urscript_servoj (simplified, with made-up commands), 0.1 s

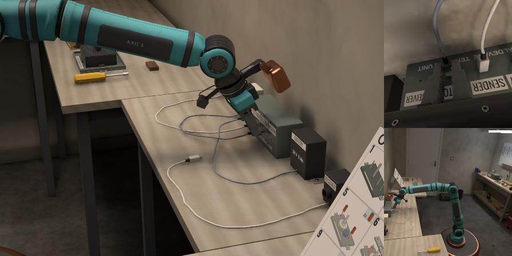R joints 24 12 93 9 50 -19, 808 -297 913, 44 -6 -90, 15 99 0, 12. Camera 61 -1585 1567, 37 84 -40, 91 -41 -2
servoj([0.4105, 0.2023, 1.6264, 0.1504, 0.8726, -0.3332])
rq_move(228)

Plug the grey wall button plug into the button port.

servoj([0.4072, 0.2142, 1.6107, 0.1487, 0.8747, -0.3286])
rq_move(255)
